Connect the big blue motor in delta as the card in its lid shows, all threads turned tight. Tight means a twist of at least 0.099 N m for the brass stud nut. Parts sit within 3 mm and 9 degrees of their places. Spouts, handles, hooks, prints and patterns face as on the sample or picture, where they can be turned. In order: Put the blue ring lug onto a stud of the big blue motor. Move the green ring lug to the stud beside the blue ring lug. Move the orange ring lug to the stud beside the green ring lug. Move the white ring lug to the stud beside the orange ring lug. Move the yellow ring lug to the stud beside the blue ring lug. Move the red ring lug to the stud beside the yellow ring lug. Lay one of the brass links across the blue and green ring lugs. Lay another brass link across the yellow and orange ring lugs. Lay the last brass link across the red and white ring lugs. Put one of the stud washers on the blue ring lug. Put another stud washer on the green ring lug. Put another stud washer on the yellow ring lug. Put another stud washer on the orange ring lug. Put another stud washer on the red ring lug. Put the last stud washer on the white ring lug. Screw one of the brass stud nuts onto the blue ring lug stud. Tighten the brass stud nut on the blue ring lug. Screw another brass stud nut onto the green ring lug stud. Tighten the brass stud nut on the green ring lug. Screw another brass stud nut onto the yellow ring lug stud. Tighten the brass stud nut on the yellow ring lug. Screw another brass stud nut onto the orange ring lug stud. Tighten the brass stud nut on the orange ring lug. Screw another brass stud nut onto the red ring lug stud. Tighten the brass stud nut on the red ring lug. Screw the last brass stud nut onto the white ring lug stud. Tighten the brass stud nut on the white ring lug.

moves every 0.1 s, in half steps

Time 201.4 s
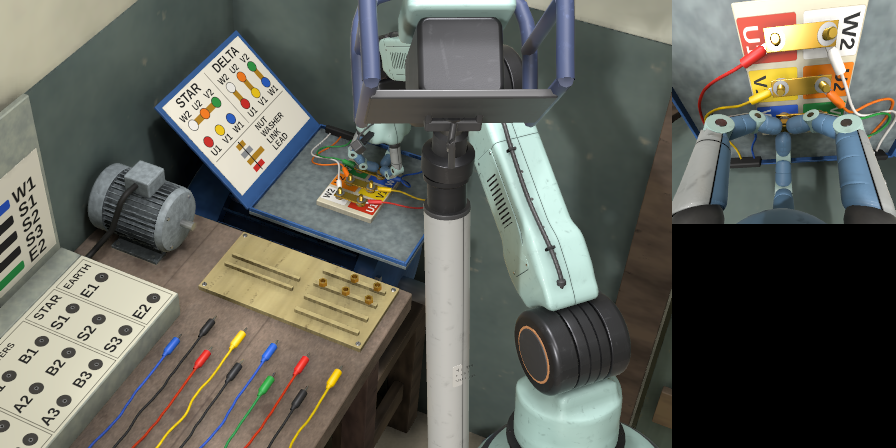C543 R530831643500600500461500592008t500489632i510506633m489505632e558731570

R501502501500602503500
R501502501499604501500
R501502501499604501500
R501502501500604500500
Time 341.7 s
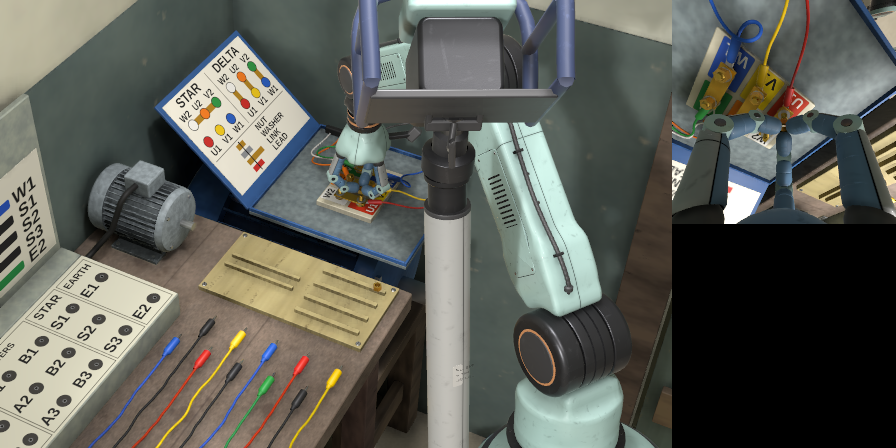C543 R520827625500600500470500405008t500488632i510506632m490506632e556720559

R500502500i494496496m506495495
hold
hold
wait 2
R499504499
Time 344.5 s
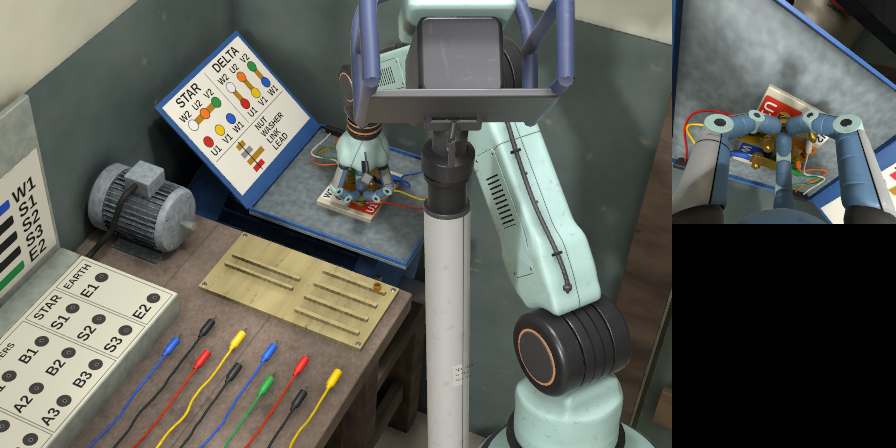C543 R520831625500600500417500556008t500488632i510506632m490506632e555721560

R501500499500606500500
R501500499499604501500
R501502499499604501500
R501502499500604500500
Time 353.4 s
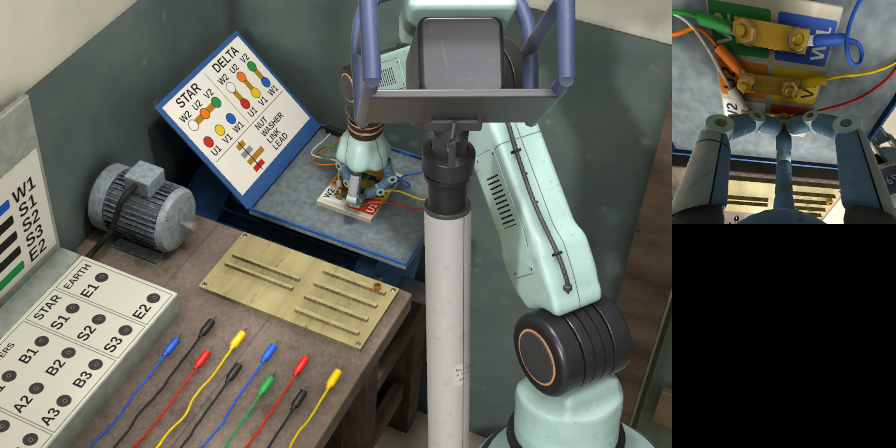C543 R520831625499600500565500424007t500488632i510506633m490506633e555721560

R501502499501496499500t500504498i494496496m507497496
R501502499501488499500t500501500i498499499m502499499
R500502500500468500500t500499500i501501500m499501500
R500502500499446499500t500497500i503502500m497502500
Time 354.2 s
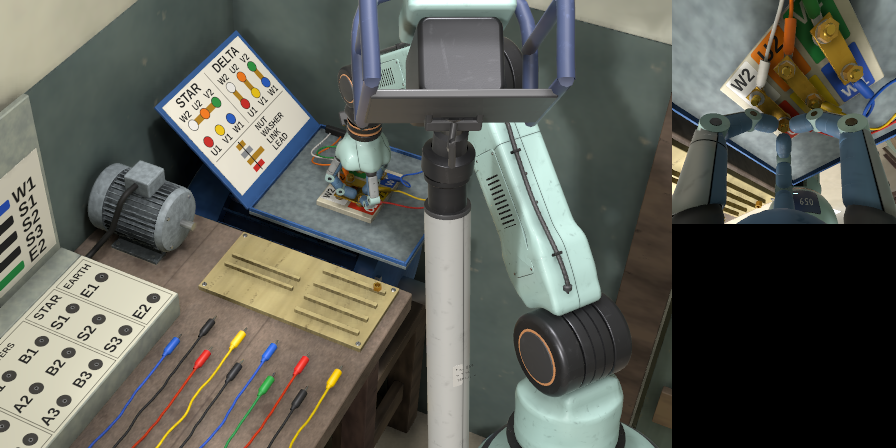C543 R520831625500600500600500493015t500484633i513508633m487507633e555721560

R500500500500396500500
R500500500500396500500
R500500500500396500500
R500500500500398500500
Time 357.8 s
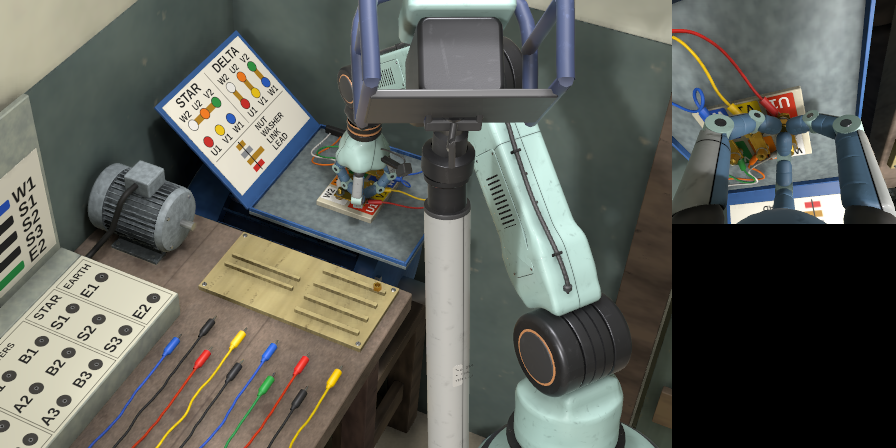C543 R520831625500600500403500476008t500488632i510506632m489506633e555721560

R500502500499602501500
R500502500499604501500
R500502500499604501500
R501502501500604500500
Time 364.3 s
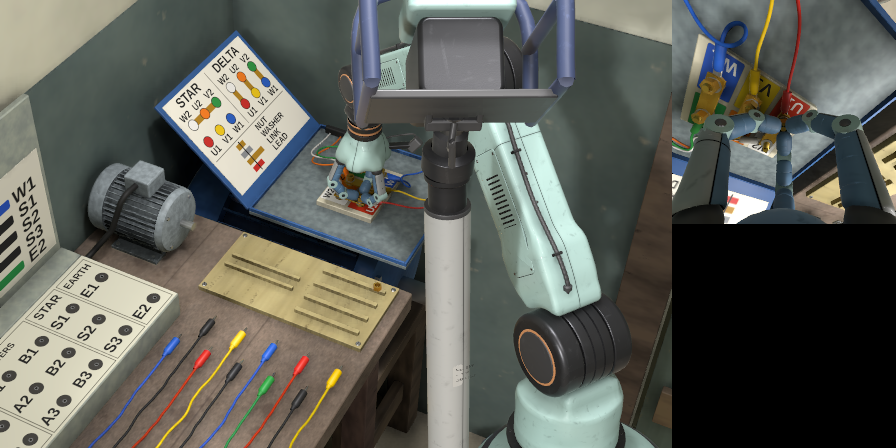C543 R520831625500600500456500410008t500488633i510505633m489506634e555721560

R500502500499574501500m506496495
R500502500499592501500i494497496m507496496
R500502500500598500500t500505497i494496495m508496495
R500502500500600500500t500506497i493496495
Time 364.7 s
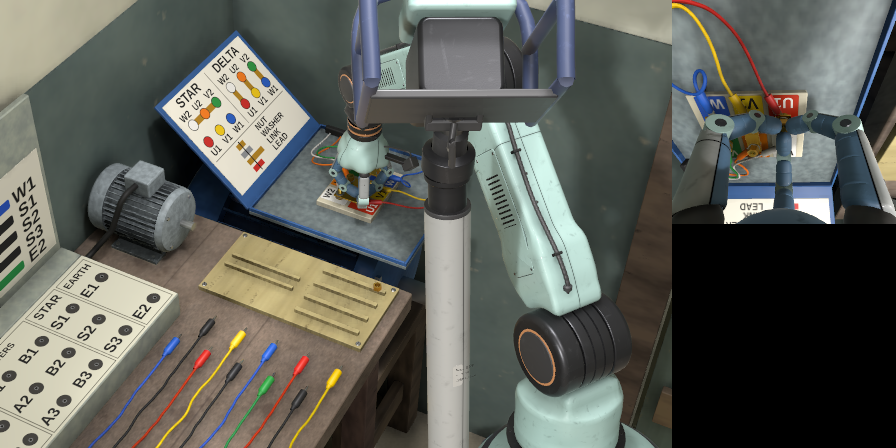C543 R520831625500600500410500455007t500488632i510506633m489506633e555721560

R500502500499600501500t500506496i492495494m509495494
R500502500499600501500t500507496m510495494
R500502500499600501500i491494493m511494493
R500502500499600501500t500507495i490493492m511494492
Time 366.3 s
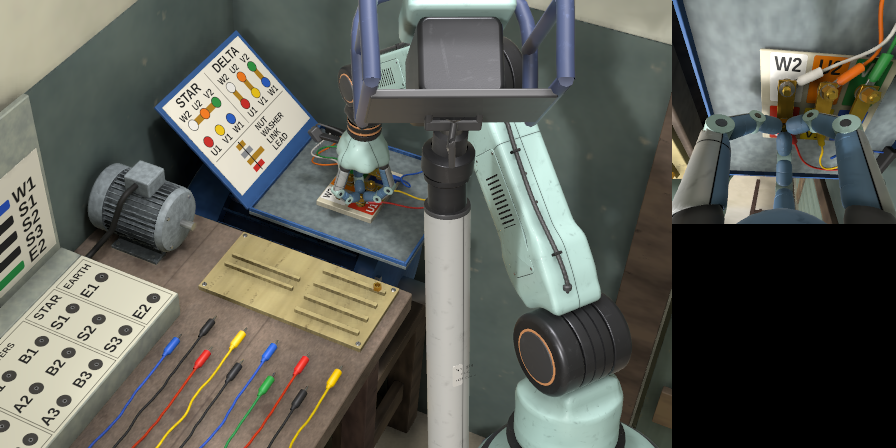C543 R520831625500600500585500553007t500489633i510506633m490506633e555721560

R501502499500584500500t500514489i482489483m519490484
R501502499500562500500t500515489i480489482m519489483
R500502500500536500500
Rt500516487i477489480m519487482
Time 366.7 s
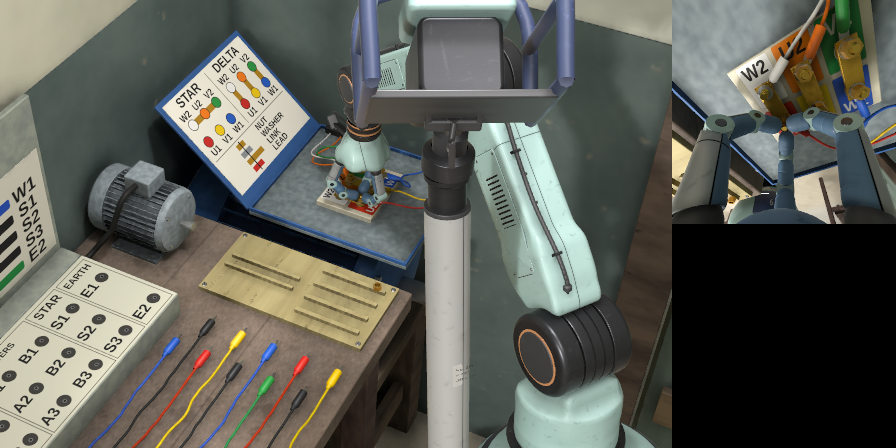C543 R520831625500600500600500508009t500488633i512505633m491508633e555721560

Rt500517486i476489479m519486480
hold
Rt500514489i480491484m516488485
Rt500505497i492497496m506496496
Rt500499500i501500500m499500500
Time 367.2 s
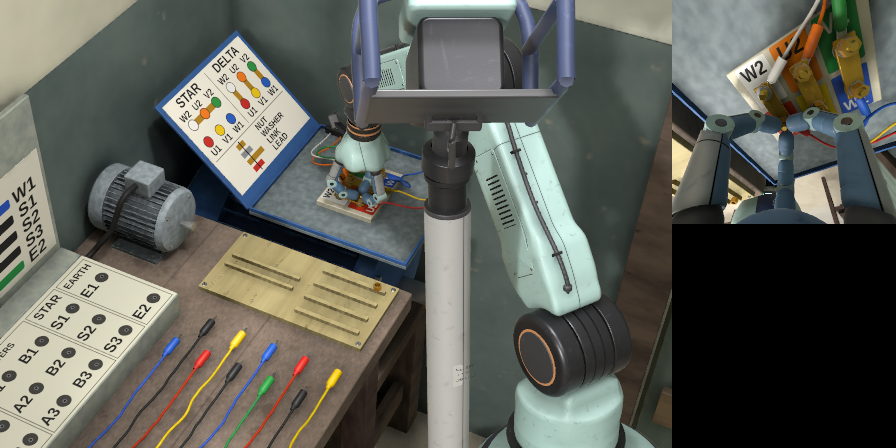C543 R520831625500600500600500507009t500488633i512504633m491508633e555721560

Rt500497500i503502500m497502500
Rt500494500i505503500m495503500
Rt500493500i504504500m494502500
Rt500496500i503504500m496500500
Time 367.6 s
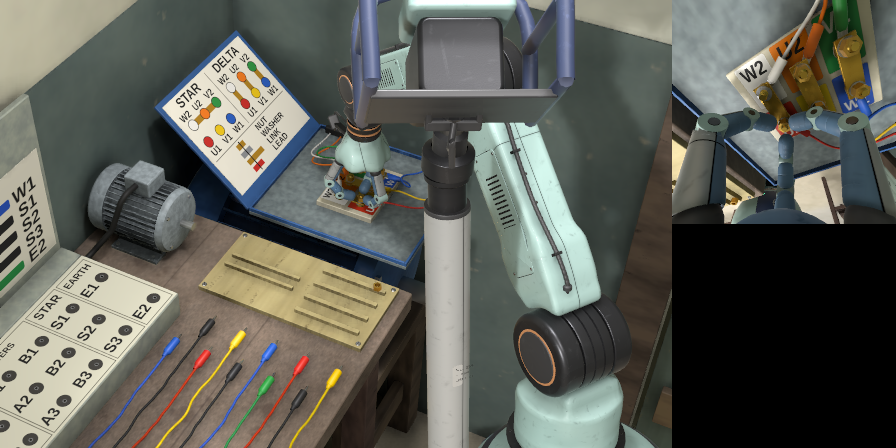C543 R520832625500600500600500507019t500481633i515507633m486510633e555721560

Rt500499499i502504500
Rt500501499
R501502501500494500500i501503500m499499499
R500502500500482500500
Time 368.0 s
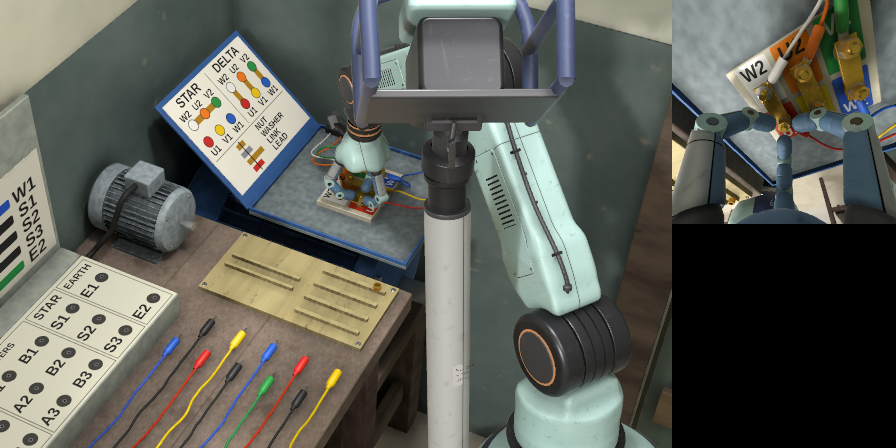C543 R520832625500600500599500511021t500482632i516510632m485509633e555721560

R500500500500466500500i500501501
R500500500500448500500
R500500500500426500500
R500498500500410500500i499498500
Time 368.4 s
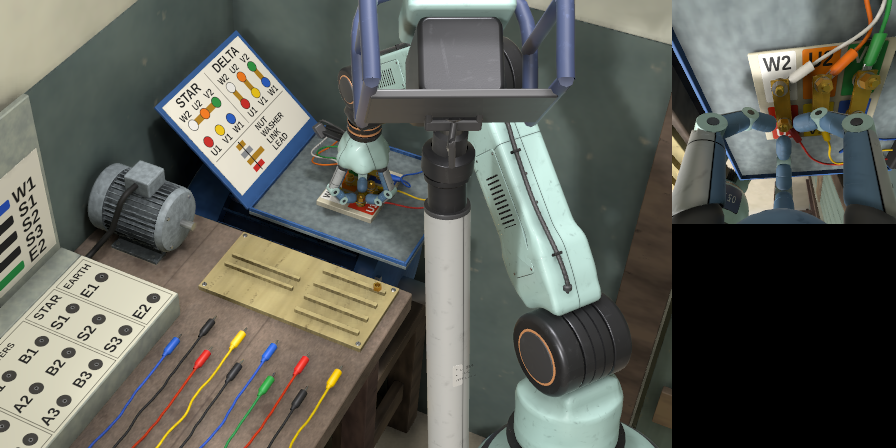C543 R520832625500600500584500555021t500482632i516511633m484509632e555721560

R500496500500402500500
R500498500500404500500
R500498500500402500500
R500498500500400497500
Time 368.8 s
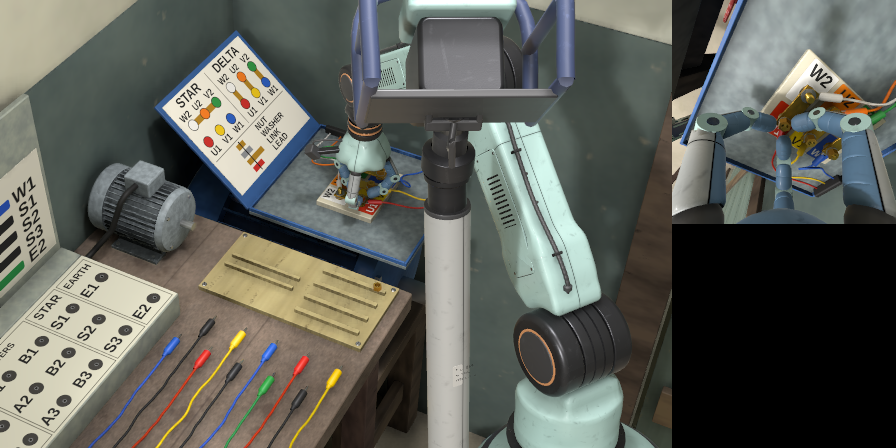C543 R520831625500600500524500597020t500482632i515509633m484509632e555721560

R500498500501402499500
R500498500500404500500
R500498500500402500500
R500498500501404499500
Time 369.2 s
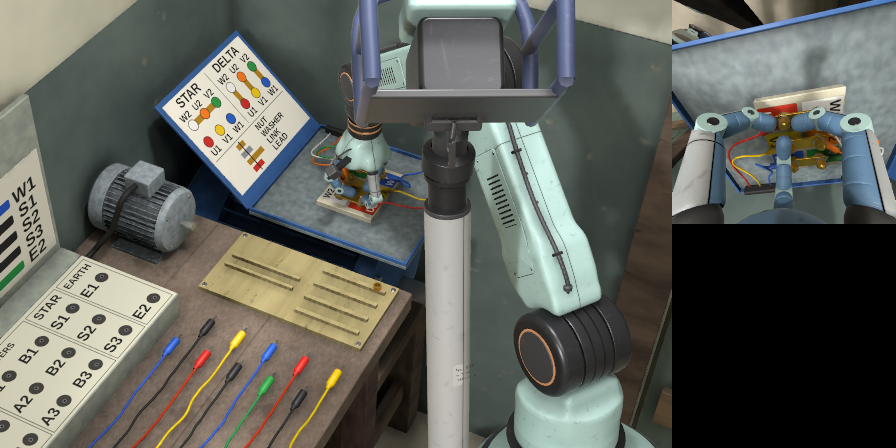C543 R520831625500600500453500588020t500482632i515509633m484509632e555721560

R500498500501418499500
R500500500500438500500
R500500500500466500500
hold
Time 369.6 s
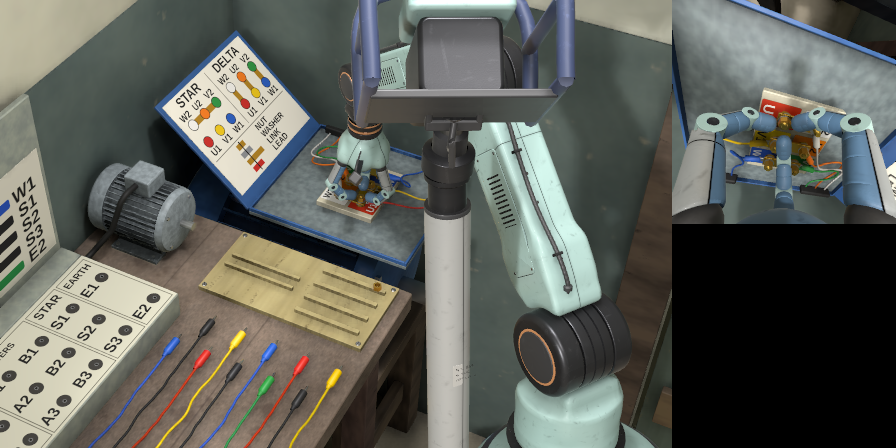C543 R520830625500600500423500564020t500482632i515509633m484509632e555721560

hold
R500500500500500500500
hold
R500498500
R500488500500494500500
R500476494500488500500
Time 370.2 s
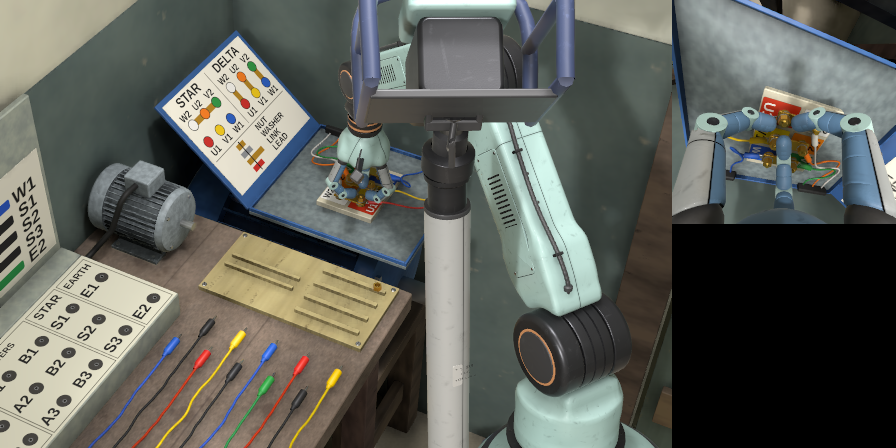C543 R520828625500600500421500561020t500482632i515509633m484509632e555720559

R501466476500482500500
R505460455500478500500
R507462431499476499500
R508470415499476499500
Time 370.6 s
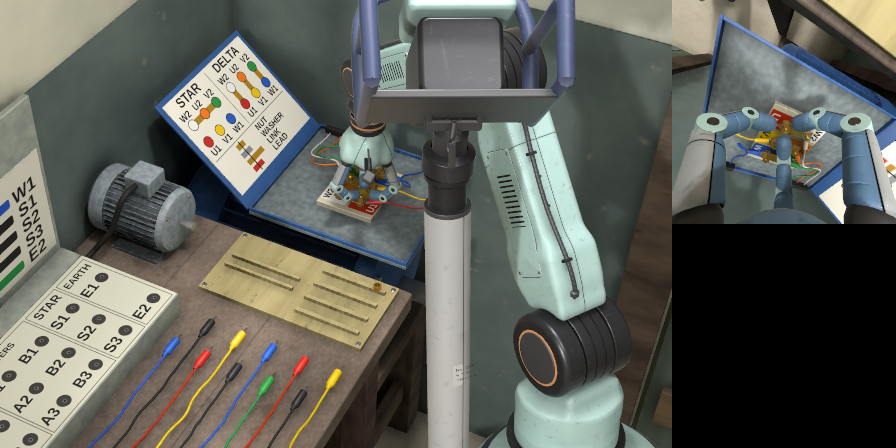C543 R521820613500600500412500547020t500482632i515509633m484509632e558712551

R509478405500476500500
R511486401500476500500
R510496398499476499500
R509502400499476499500
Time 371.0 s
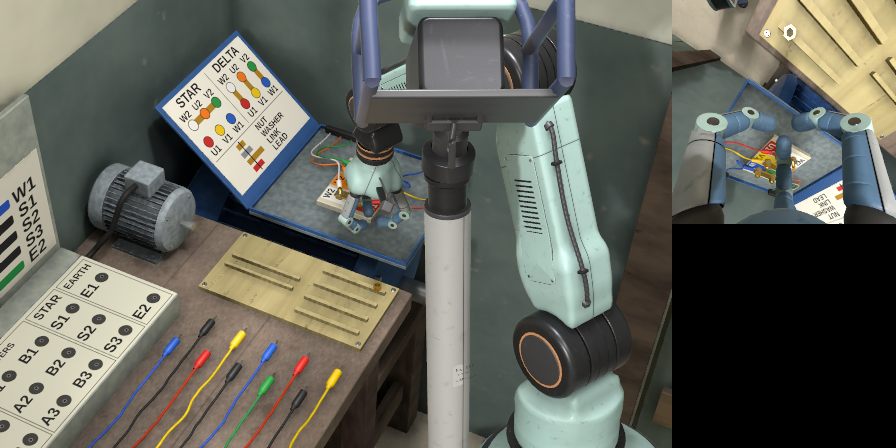C543 R523818591500600501405500530020t500482632i515509633m484509632e564702537

R509508405497476500500
R509516414497476500500
R507522431499476499500
R504526450499476499500
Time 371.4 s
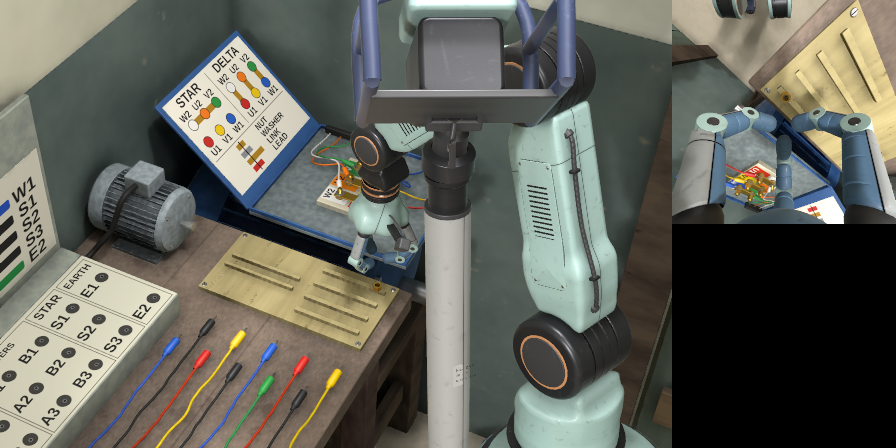C543 R525822573500600501401500512020t500482632i515509633m484509632e568698529

R501526473499476501500
R500524489499476501500
R501518499500480500500
R500510500500486500500
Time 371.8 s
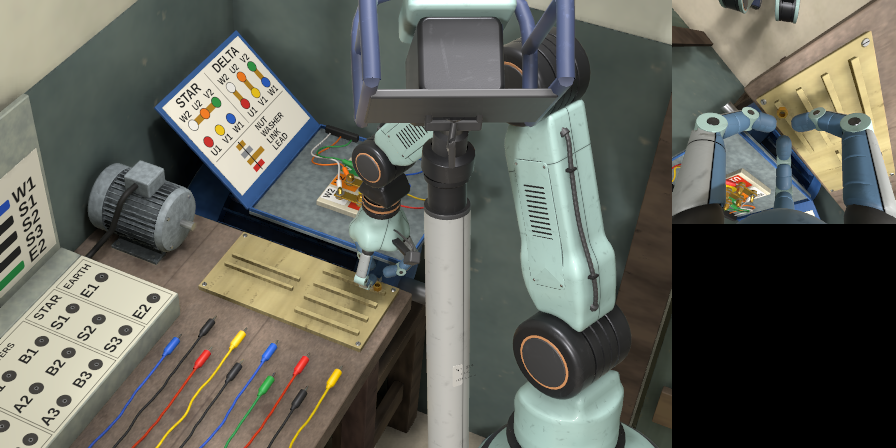C543 R525826571500600500400500495020t500482632i515509633m484509632e566698530

R500504500500492500500
hold
hold
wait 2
R503512500500498500500
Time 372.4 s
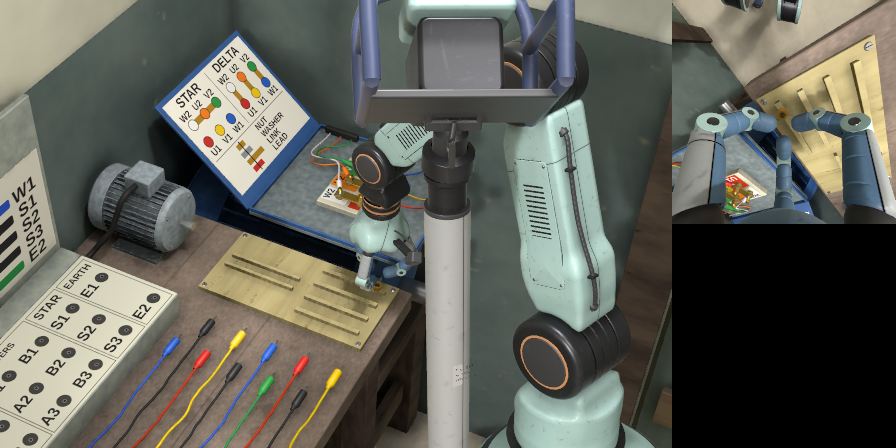C543 R525827571500600500400500493020t500482632i515509633m484509632e566699530

R503522500
R503524500500498500500
R501522499
R501516499
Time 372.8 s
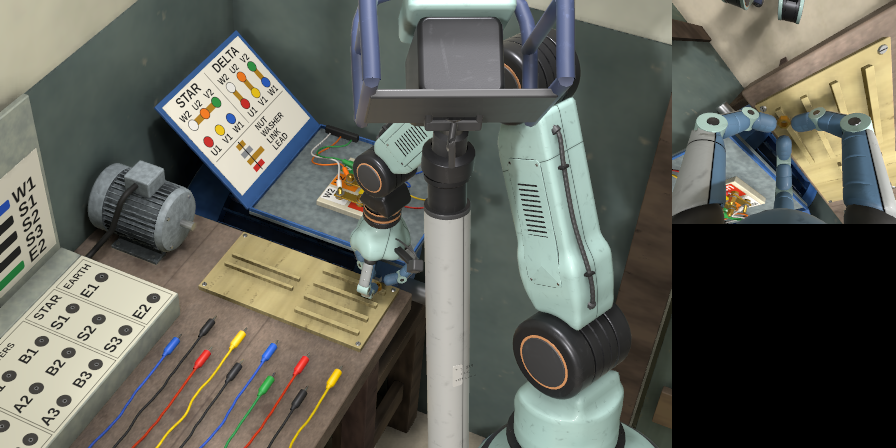C543 R526832571500600500400500491020t500482632i515509633m484509632e564700533

R500510500
hold
hold
hold
Rt500505500i496497500m504498500
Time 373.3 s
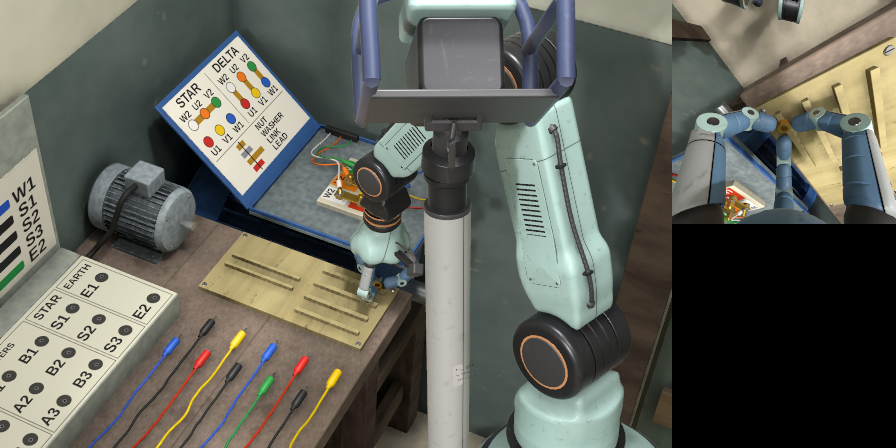C543 R526833571500600500400500491020t500482632i515509633m484509632e563701534

hold
Rt500504500i495497499m504498500
Rt500504500i495498499m504498500
Rt500504500i495498500m504498500
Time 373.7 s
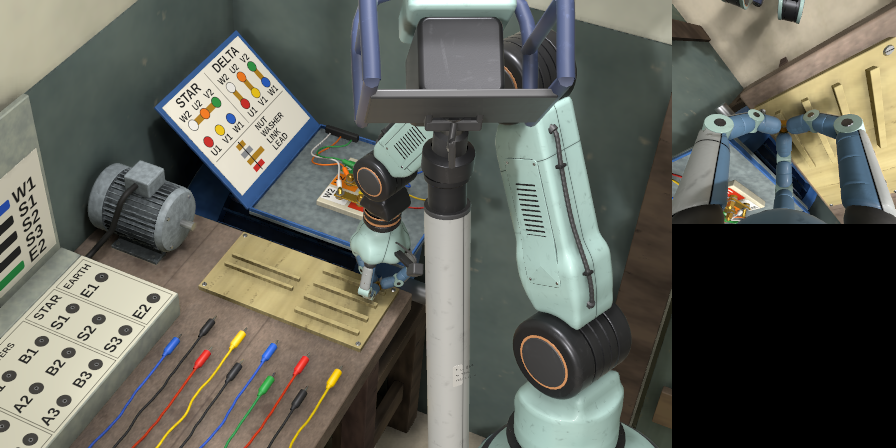C543 R526833571500600500400500491009t500488633i510506633m489507633e563701534

Rt500499500i499500500m501500500
Rt500501498i497498497m503498497
Rt500502498i496497496m505497496
R500502500t500503498m504498497
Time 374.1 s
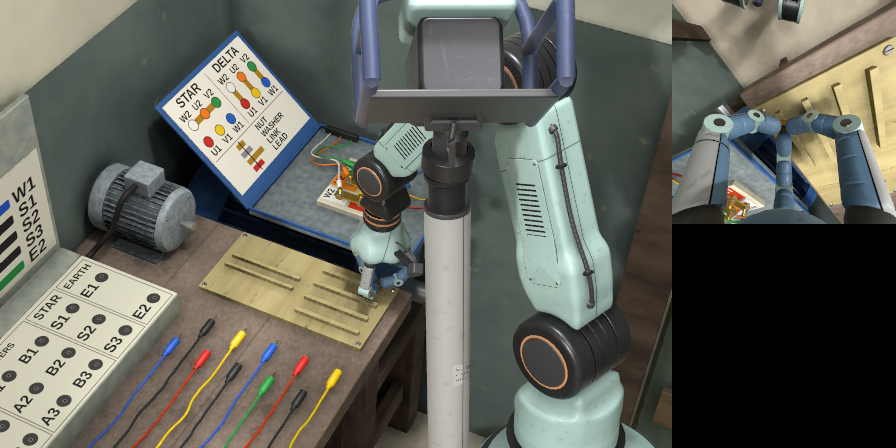C543 R526833571500600500400500491008t500488632i510505632m489506632e563701534

hold
Ri496498497m504497497
Rt500503498i495497497m505497497
Rt500504498i494497496m506497496
R500498500
R500492500
R499482501500496500500
R499476504500486500500
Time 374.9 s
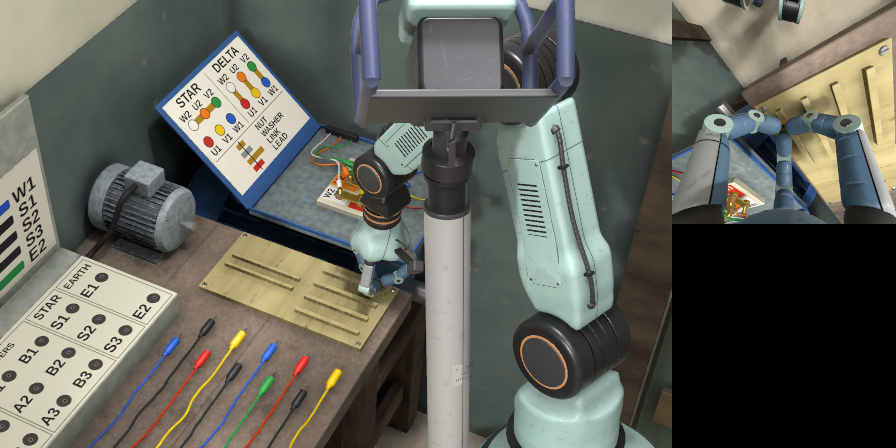C543 R525831571500600500400500490008t500488632i510505632m489506632e564700532

R497470514500478500500
R493464533500472500500
R486462554500466500500
R481468571501466499500
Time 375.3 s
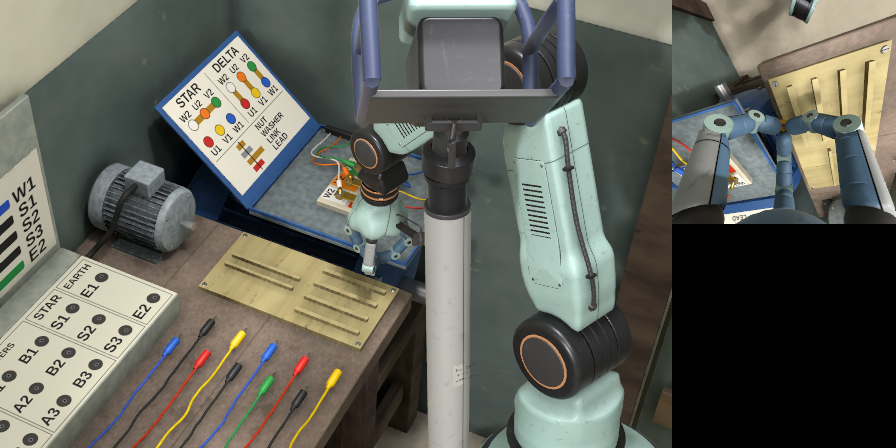C543 R524823578499600500405499470008t500488632i510505632m489506632e566699532

R479476581501466499500
R478482588500464500500
R477488589500466500500
R477494586501466499500
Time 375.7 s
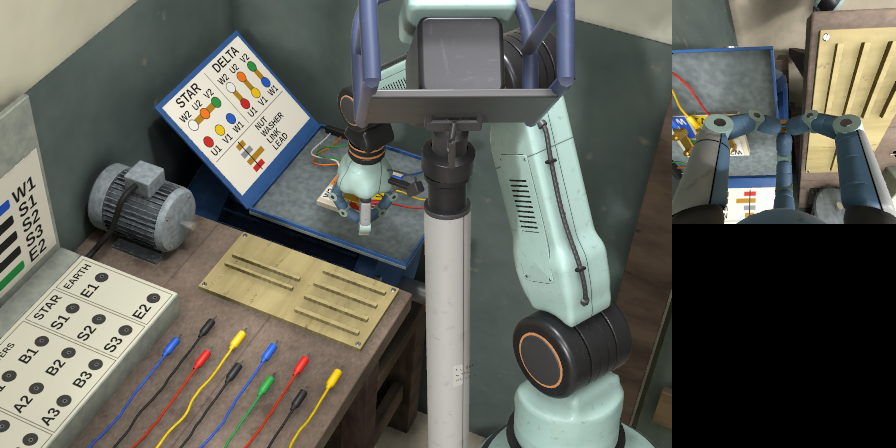C543 R519819597500600499416500446008t500488632i510505632m489506632e561705541

R477500586503466500500t500504497i494496496m506496496
R478504588501466501500
R479508586500466500500
R478514585503466500500
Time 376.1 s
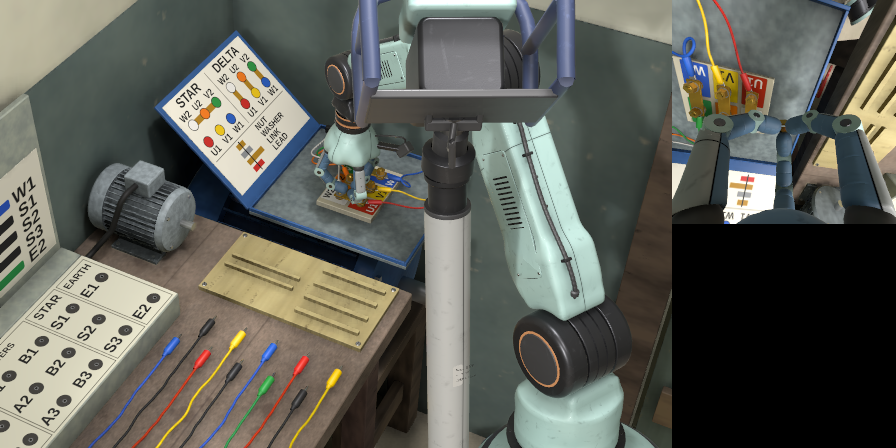C543 R514819616500600499433499425008t500488632i510505632m489506632e555714553

R479518572503466500500
R485524555503466500500
R492526534501466501500
R497524517501466501500
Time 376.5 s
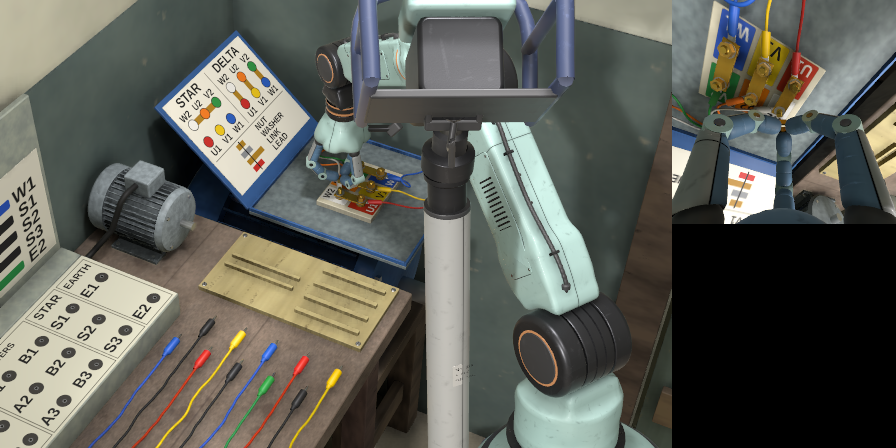C543 R511824629500600499455500411008t500488632i510505632m489506632e551724561

R497518506501470501500
R499514501503474500500
R500508500501484499500
R500502497500494500500
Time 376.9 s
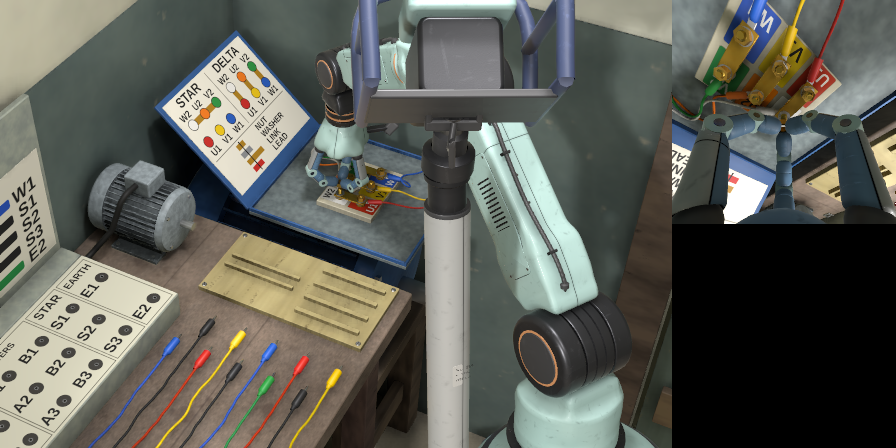C543 R511828629500600500473500404008t500488632i510505632m489506632e551726563

hold
hold
R500500500500500500500
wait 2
R501504501
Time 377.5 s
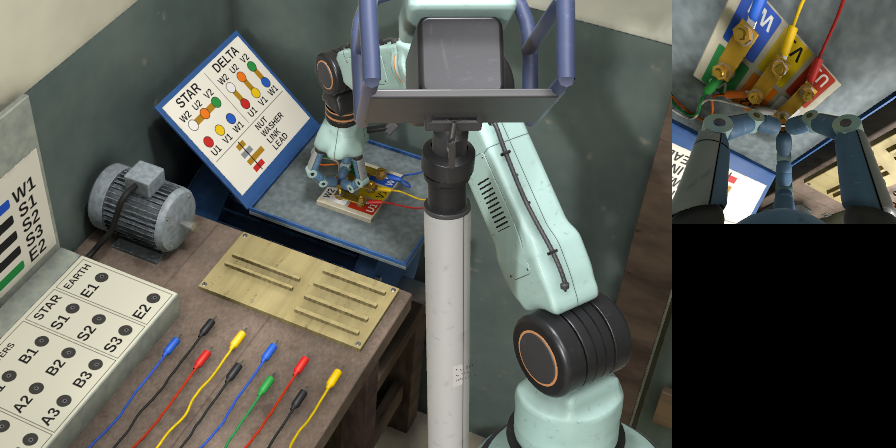C543 R511828629500600500474500404008t500488632i510505632m489506632e551725562

R503506503
R501508501
R500508500
R500508500
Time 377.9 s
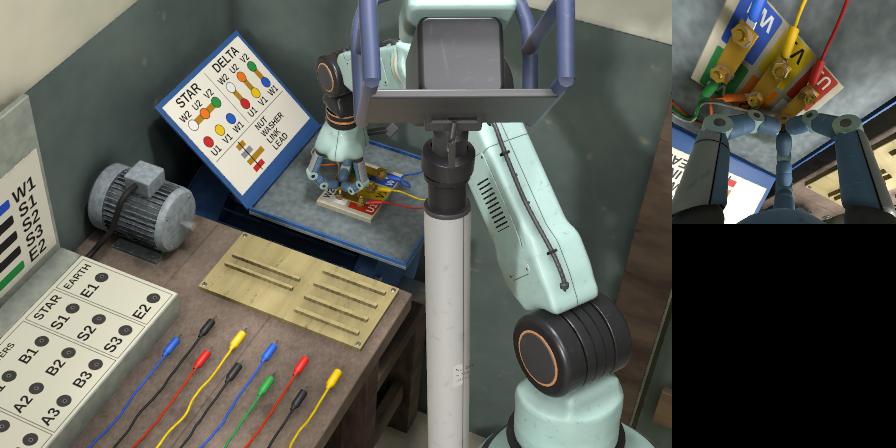C543 R511829629500600500474500404008t500488632i510505632m489506632e551726563

R500508500m505495496
hold
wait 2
R499502501
R499504501500504500500
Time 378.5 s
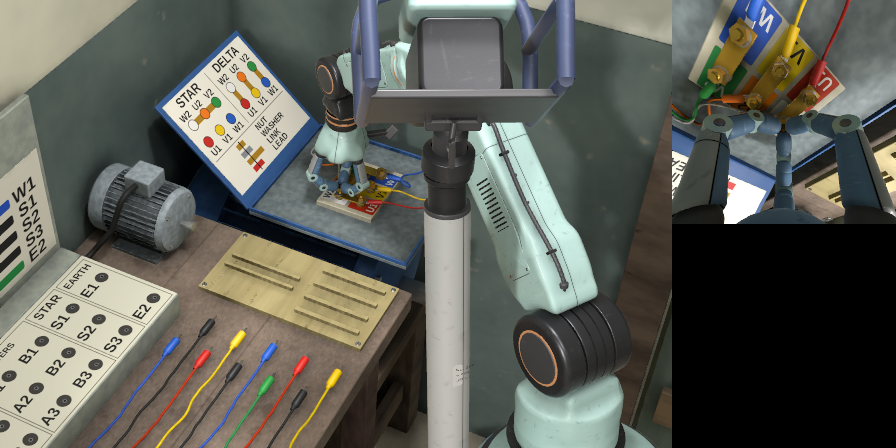C543 R511830630500600500474500404008t500488632i509505632m489506632e550727563

R499504501500526500500
R500502500500552500500
R500502500500578500500
R500502503499596501500
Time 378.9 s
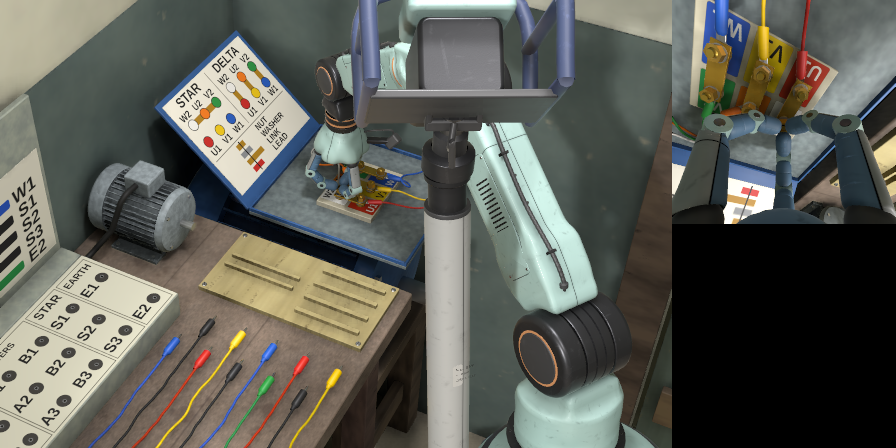C543 R511831629500600500440500420008t500488632i510505632m489506632e550727563

R500502503499602501500
R501502501500604500500
R501502501500606500500
R501502501499604501500
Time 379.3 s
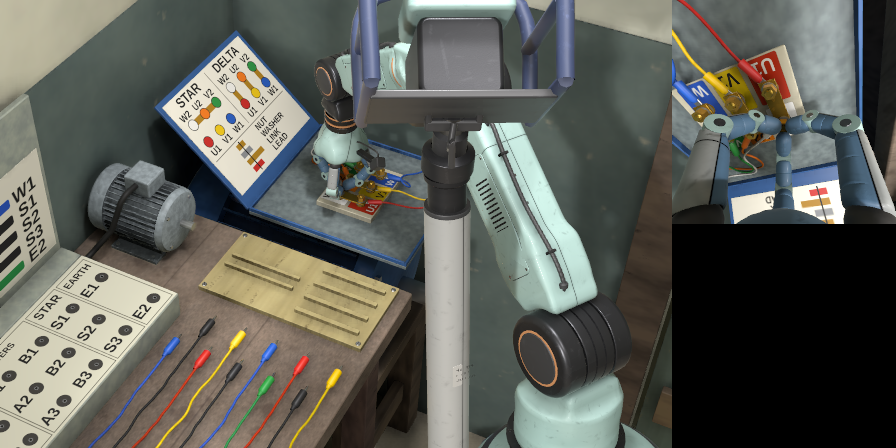C543 R511831629500600500401500486008t500488632i510505632m489506632e550727563

R501502501499604501500
R501502501499604501500
R501502501499606501500
R501502501500604500500
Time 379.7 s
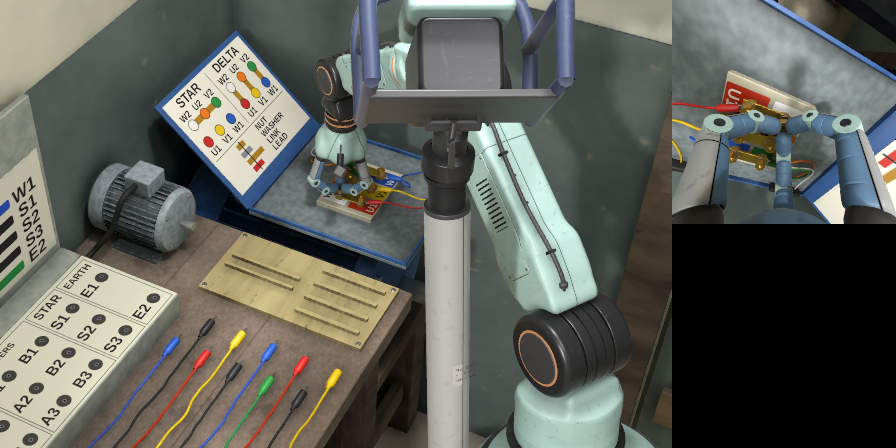C543 R511831630500600500421500561008t500488632i510505632m489506632e550727564

R503502500500604500500
R503502500499604501500
R503502500499604501500
R503502500499604501500
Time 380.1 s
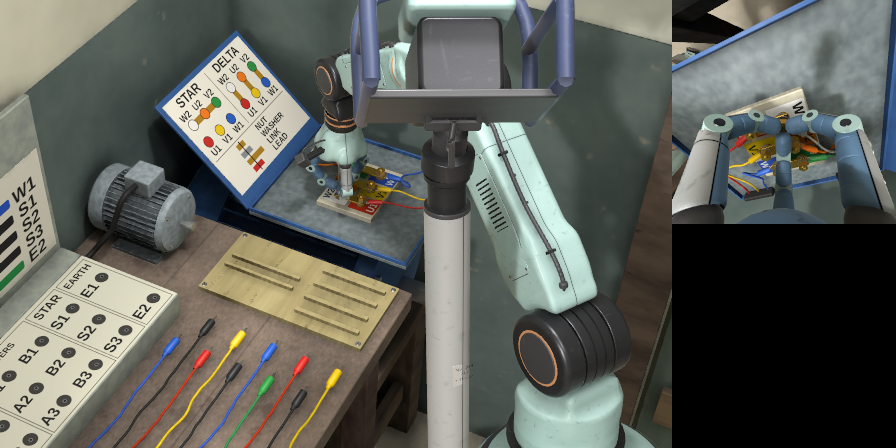C543 R511831630500600500489500599008t500488632i510505632m489506632e550727564

R501502499499604501500
R501502499499604501500
R501502499500606500500i494495495
R501502499500604500500
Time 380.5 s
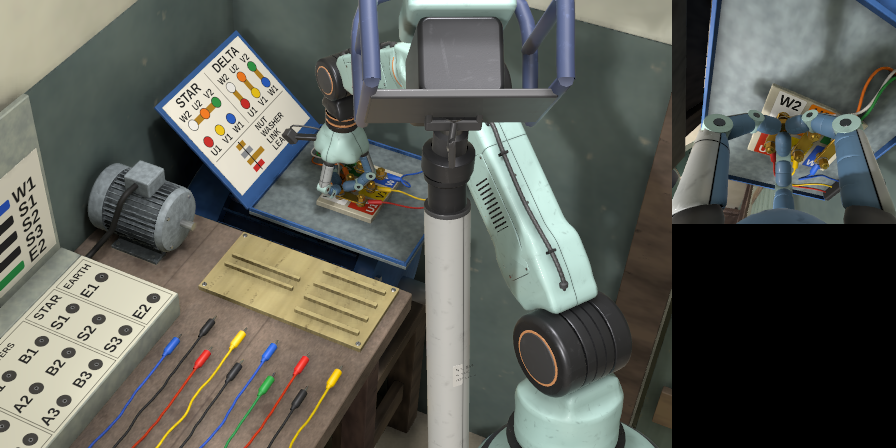C543 R511831630500600500563500578008t500488632i510505632m489505632e550727564

R501502499499604501500
R501502499499604501500
R501502499499606501500
R499502499500604500500
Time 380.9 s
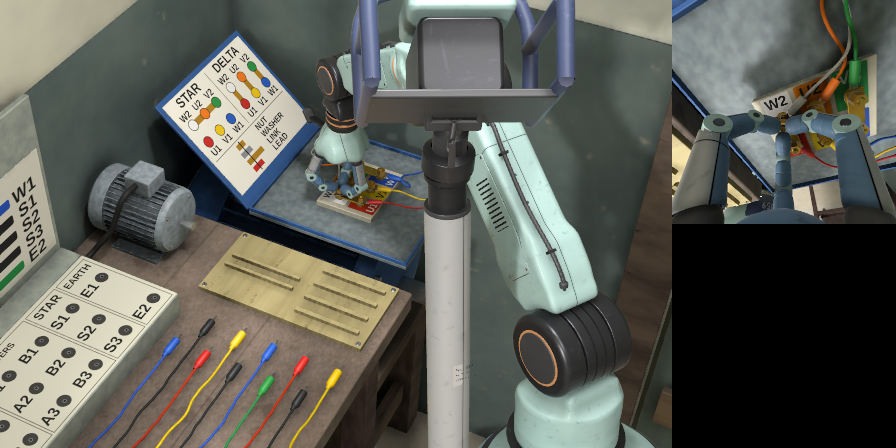C543 R511831630500600500600500509008t500487632i510505632m489505632e550727564

R499502499500606500500
R499502499499602501500
R500502500499584501500
R500502500500566500500
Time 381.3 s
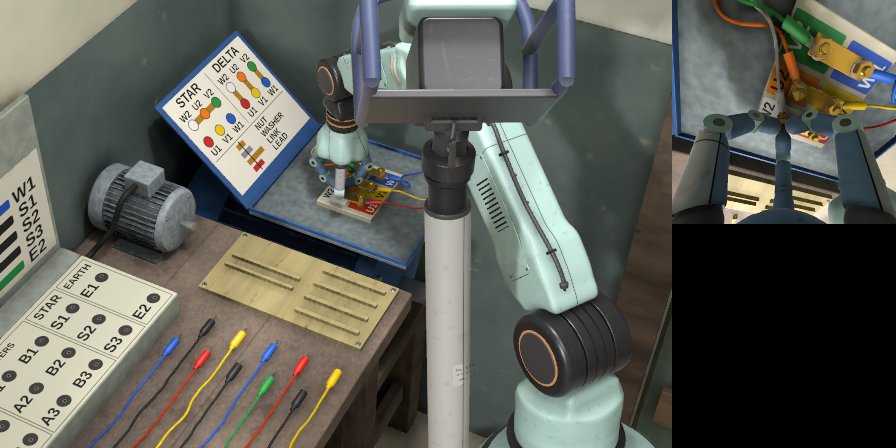C543 R511831630500600500580500440008t500487632i510505632m489505632e550727564

R499502501500536500500
R499502501500512500500
hold
hold
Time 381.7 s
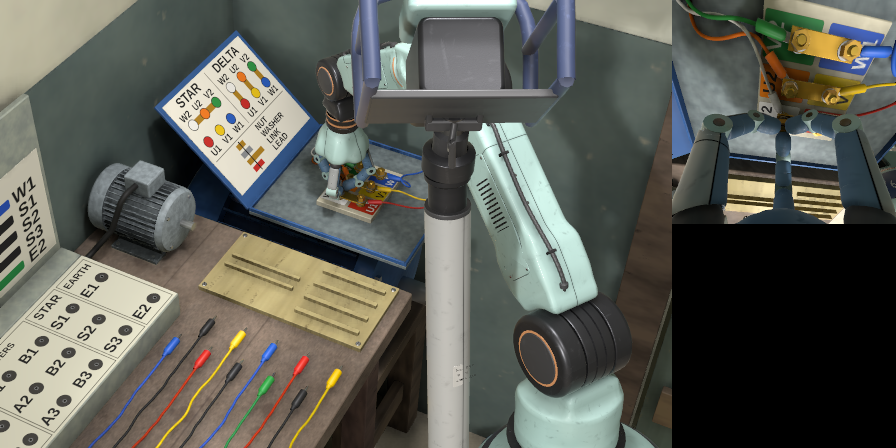C543 R511831630500600500568500427008t500487632i510505632m489505632e550727564

R499502501500496500500t500503498i495497496m504497497
R499502501500488500500t500501499i498499499m501499499
R499502501500468500500t500499500i501500500m499501500
R499502501500444500500t500497500i503501500m497502500
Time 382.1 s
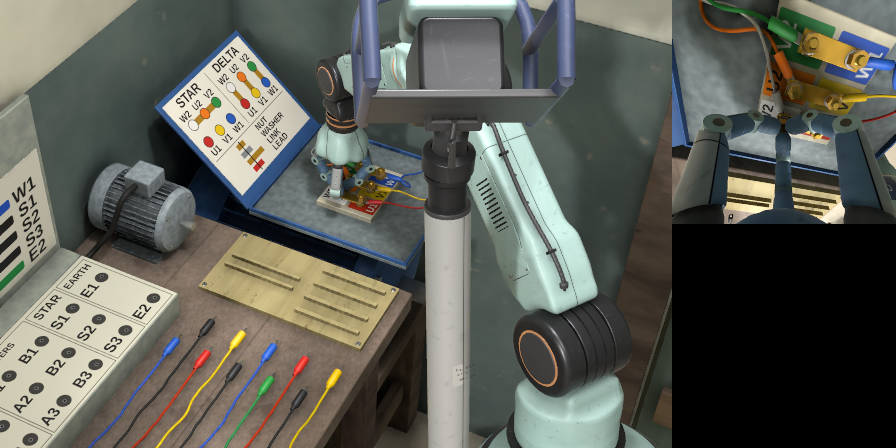C543 R511831630500600500580500440009t500487632i510505632m489505632e550727564

R500500500501420499500
R500500500501404499500i502501500
R500500500500398500500i502502500
R500500500500398500500
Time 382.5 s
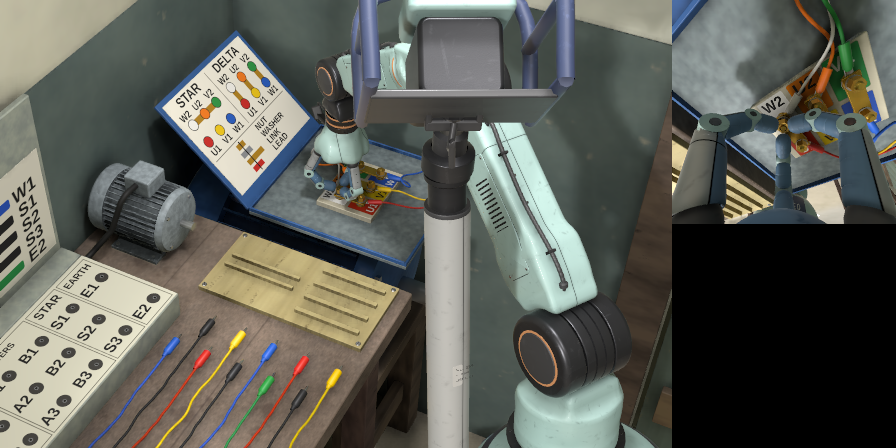C543 R511831630500600500600500508014t500484632i513507632m486507632e550727564

R500500500500398500500t500500501
R500500500501396499500m500501501
R500500500501396499500
R500500500500396500500
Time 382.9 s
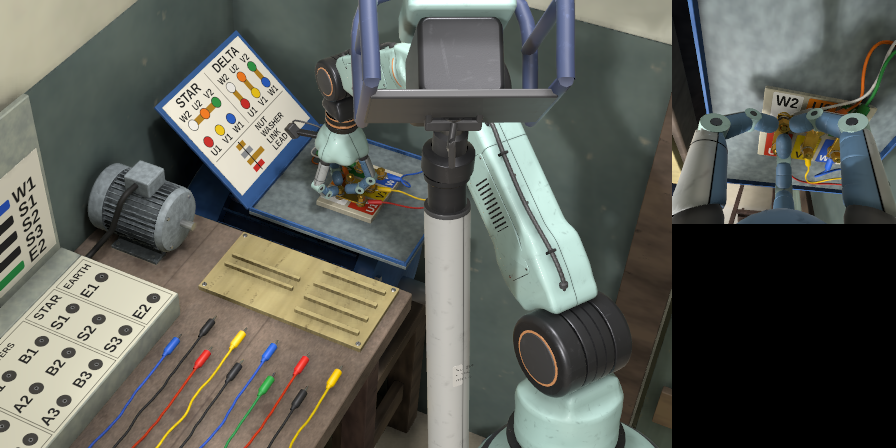C543 R511831630500600500565500576015t500484633i514507632m486508633e550727564

R500500500500398500500
R500500500500396500500
R500500500501398499500
R500500500501396499500
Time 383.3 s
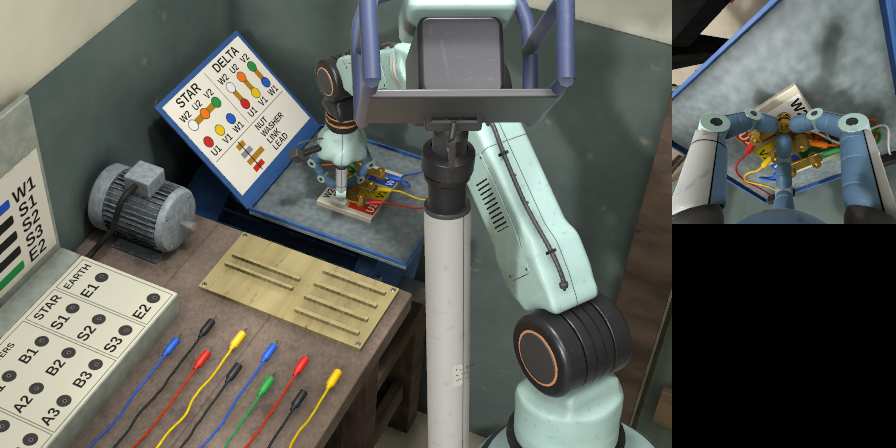C543 R511831630500600500491500600016t500484633i514507632m486508633e550727564

R499500501500398500500
R499500501500398500500
R500500500501396499500
R501500499501396499500
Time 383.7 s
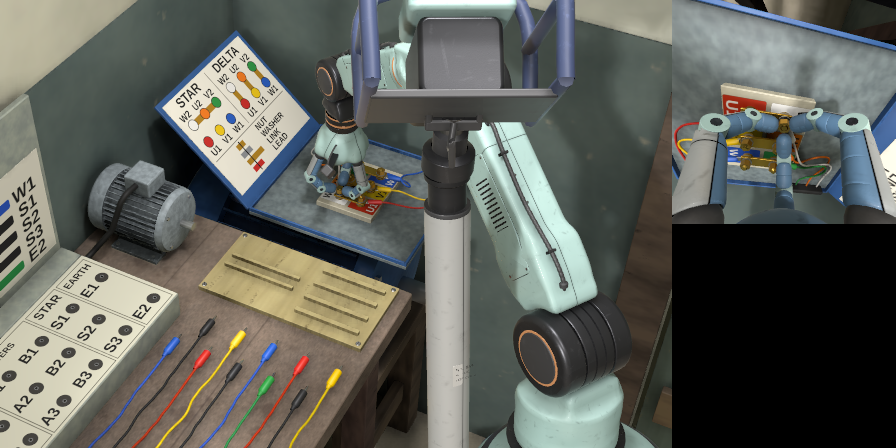C543 R511831630500600500423500564016t500484633i514507632m486508633e550727564

R500500500500396500500
R500500500500396500500
R500500500501398499500
R500500500501398499500
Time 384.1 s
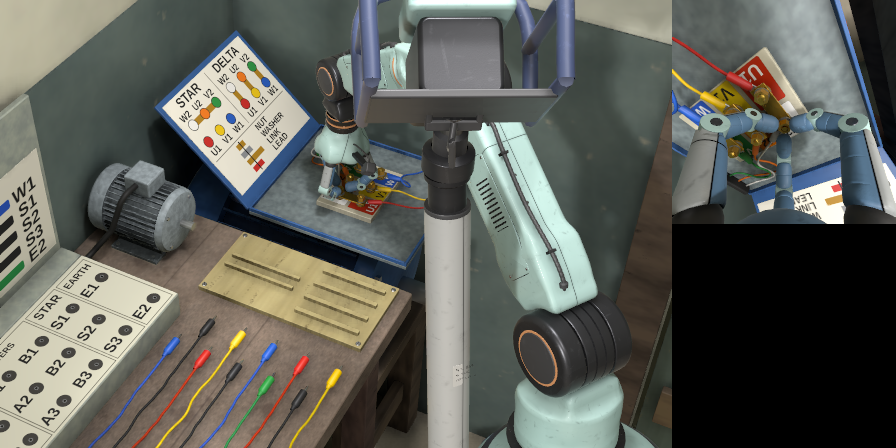C543 R511831630500600500400500491016t500484633i514507632m486508633e550727564

R500500500501398499500
R500500500501396499500
R500500500501396499500
R500500500500398500500
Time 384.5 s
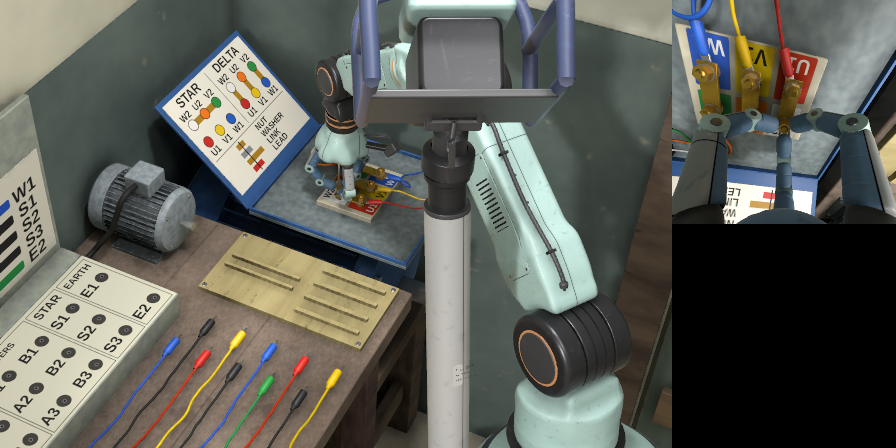C543 R511831630500600500437500423016t500484633i514507632m486508633e550727564

R500500500500414500500
R500500500501436499500
R500500500501464499500
R500500500500488500500
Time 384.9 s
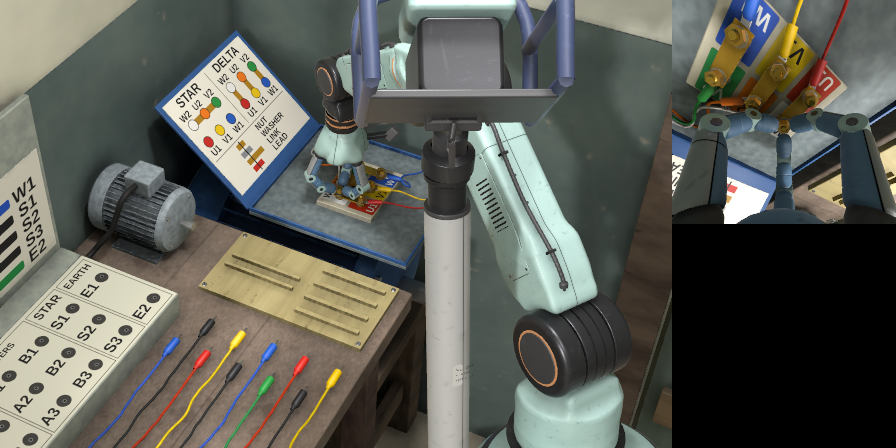C543 R511831630500600500472500404016t500484633i514507632m486508633e550727564

R500500500
hold
Rt500505500i496498501m505497500
hold
R500500500500502500500t500505500i496498500m505497500
